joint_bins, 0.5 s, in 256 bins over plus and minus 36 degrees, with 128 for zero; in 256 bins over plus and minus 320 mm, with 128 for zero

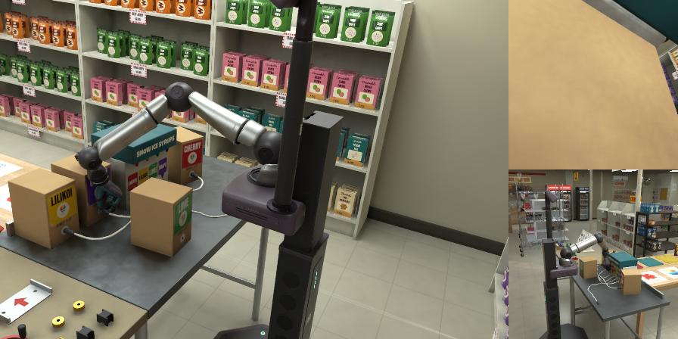R joints -7 71 40 68 120 -76 -15, 588 211 46, 16 23 -96, -24 -93 -26, 10, tips 6 38 122, 23 62 125, 7 65 126, -10 43 56, -22 41 51. Torso joints 787. Base. Camera -471 1263 885, 38 -83 -41, -89 -45 9

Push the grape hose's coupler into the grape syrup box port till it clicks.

127 132 128 116 128 125 121 0 128 128 128 128 128 128 128 128 128 128 128 128 128 128 128 128 128 128 128
